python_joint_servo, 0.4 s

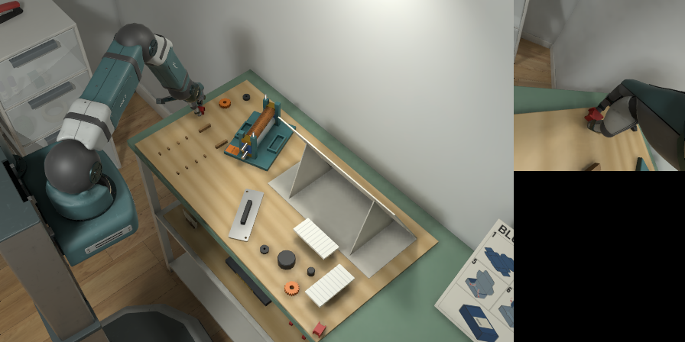R joints -38 73 82 -13 -13, 554 396 24, 10 -9 -99, 66 75 0, 6, tips 15 32 124, 16 62 126, 7 44 67. Torso joints 855. Base. Camera -47 -895 1467, 33 52 -78, 83 -56 -2
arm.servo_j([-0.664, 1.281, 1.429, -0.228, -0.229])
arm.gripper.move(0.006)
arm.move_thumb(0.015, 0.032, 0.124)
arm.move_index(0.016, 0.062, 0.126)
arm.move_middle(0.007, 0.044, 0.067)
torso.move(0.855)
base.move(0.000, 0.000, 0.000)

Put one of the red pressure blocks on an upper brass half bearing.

arm.servo_j([-0.658, 1.208, 1.486, -0.212, -0.228])
arm.gripper.move(0.000)
arm.move_thumb(0.017, 0.049, 0.119)
arm.move_index(0.018, 0.046, 0.120)
arm.move_middle(0.007, 0.044, 0.064)
